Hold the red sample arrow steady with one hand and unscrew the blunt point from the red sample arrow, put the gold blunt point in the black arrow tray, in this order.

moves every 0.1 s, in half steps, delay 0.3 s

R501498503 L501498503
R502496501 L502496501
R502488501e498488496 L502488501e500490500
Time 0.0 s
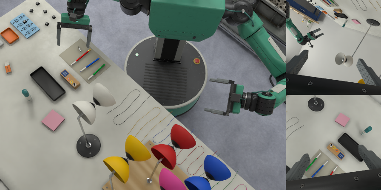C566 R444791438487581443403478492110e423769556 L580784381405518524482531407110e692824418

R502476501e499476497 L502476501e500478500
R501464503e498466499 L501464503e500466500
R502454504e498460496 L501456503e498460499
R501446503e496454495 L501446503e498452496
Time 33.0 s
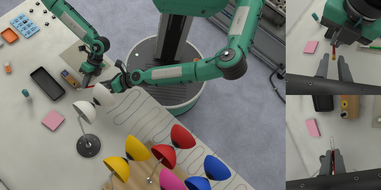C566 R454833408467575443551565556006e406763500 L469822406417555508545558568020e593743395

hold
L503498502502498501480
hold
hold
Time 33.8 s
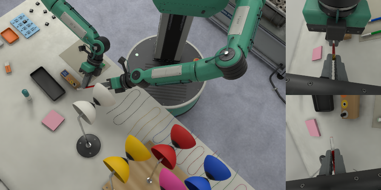C566 R454833408467575443551565556006e406763500 L469822406417555508552571547006e593742395

L502496501595438492500
L502496501602432491500
L502496501602432491500
L502496501602432491500
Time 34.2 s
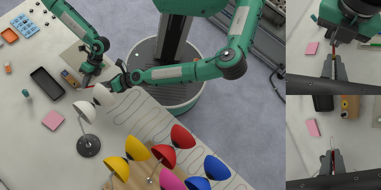C566 R453833408467575443552565556006e406763500 L469822406417555508540548578006e593743395

L501496498601432493500
L501496498600432492500e519546496
L501496498601432493500
L503496499600432492500e533580500
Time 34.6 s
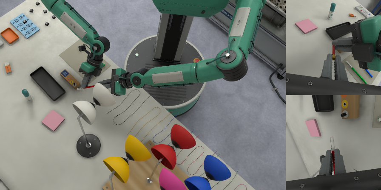C566 R453833408467575443552565556006e406763500 L469822406417555509495477597006e594745394

L503496499602432491500
L503496499602432491500
L501498498602432491500
L501498498600430492500
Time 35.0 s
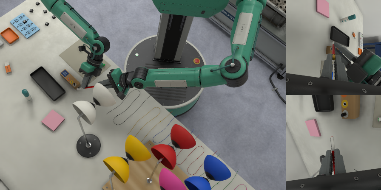C566 R454833408467575443552565556006e406764500 L469822406417555509454424545006e600757393

L501498498600430492500
L503496499602432491500
L503496499602432491500
L502496501602430491500
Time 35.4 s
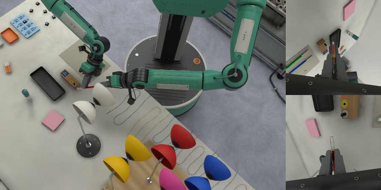C566 R454833408467575443551565556006e406764500 L469822406417555508447426459006e606775397

L502496501600432492500
L502496501601432493500
L502496501602430491500
L502496501602430491500
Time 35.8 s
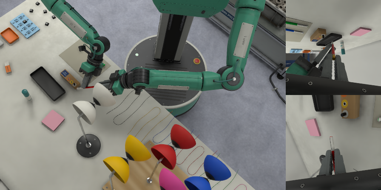C566 R454833408467575443551565556006e406763500 L469822406417555509479484404006e608791403

L502496501602432491500
L501496503602432491500
L503496502602432491500
L503496502602432491500
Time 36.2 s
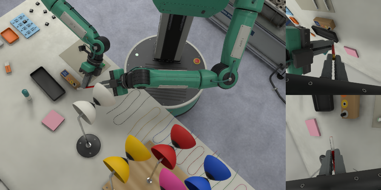C566 R454833408467575443551565556006e406763500 L469822405417555509527553420006e606804413

L502494501602432491500
L502494501602432491500e469532556
L502494501602432491500e471526550
L502496501602432491500e480516532
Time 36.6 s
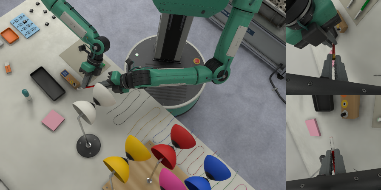C566 R454833408467575443551565556006e406763500 L470823405417555508555584495006e603814424

L502496501604432492500e495504508
L502494501601432493500e502498497
L504494500602432491500e502498497
L503494502601434493500e499500502
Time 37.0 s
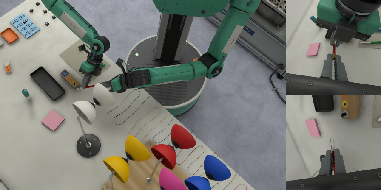C566 R453833408467575443552565556006e406763500 L470823405417556508542552574006e597820434

L502494501571454495500e500500500
L503494499529478499500
L503496499504494500500
hold
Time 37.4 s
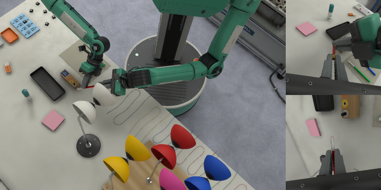C566 R454832408467575443552565556006e406763500 L470823406417555509500484599006e598820434

L502498501500500500500
hold
hold
hold
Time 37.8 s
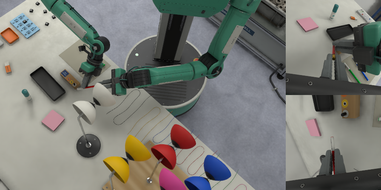C566 R454833408467575443552565556006e406763500 L470823406417555508495478597007e597820434

L502498501500500500500
hold
hold
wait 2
L502496501499500502513
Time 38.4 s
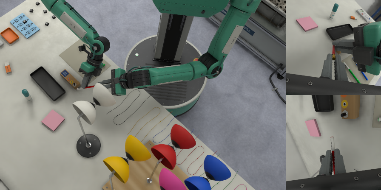C566 R453833408467575443552565556006e406763500 L469823406417556509495477597007e597820434

hold
hold
hold
L503498502479512503500
L503496502439536507500
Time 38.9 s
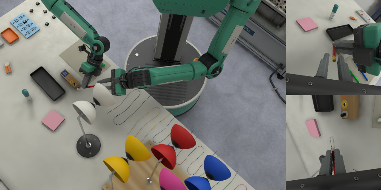C566 R454833408467575443551565556006e406764500 L469822406417555509496477597020e597820434

L503496499409558509500
L503496499398566509500
L503498502396568510500
L502498504396568510500
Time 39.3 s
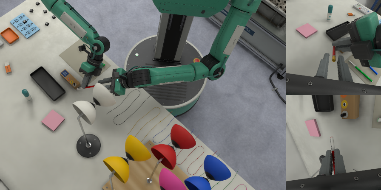C566 R454833408467575443551565556006e406764500 L469822406417555508512505599020e599819431

L503498502398568509500e520446442
L503498502396568510500
L504498500396568510500
L502498501396568510500
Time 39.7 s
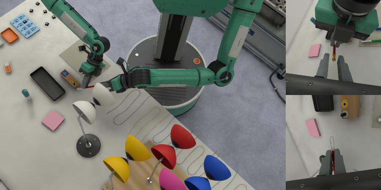C566 R454833408467575443551565556006e406764500 L469822406417555508550568554020e605810419

L501498503398566509500e503436454
L503500502398566509500
L503498502398568509500
L503496502396568510500
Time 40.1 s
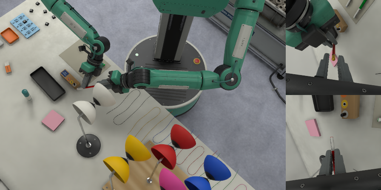C566 R454833408467575443551565556006e406764500 L469822405417555508550581468020e608799409

L501496503396568510500e490428468
L502498504398568509500
L502498501398568509500
L503500502398568509500e476414478
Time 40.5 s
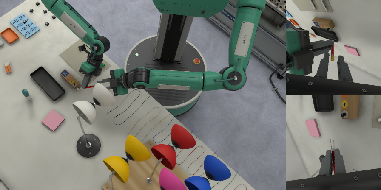C566 R454833408467575443551565556006e406764500 L470822405417555508513534407020e608785401

L503498502398568509500
L502496504396568510500e465404488
L502498504396568510500
L504498505398568509500
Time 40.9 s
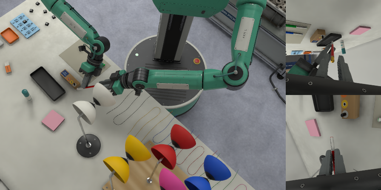C566 R454833408467575443551565556006e406763500 L469822405417555508466462414020e605769395

L505500503398566509500
L504500505399566510500
L504500505398568509500
L502496504398568509500
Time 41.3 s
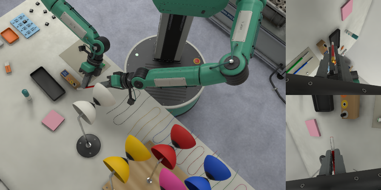C566 R454833408467575443551565556006e406763500 L469822405417555508445418485020e599752393

L501498503398568509500
Re500502500 L501498503398568509500e491492504
L502498501398566509500
L503498502392570510500
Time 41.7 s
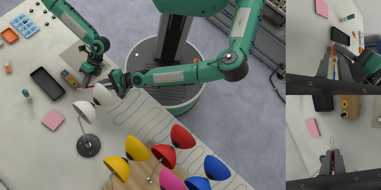C566 R454833408467575443551565556006e406763500 L469822406417555508464435567020e595745394

Re499500502 L503496502391572512500e496498502
L501498503398568511500
L502498501396568510500
L502498501398566509500
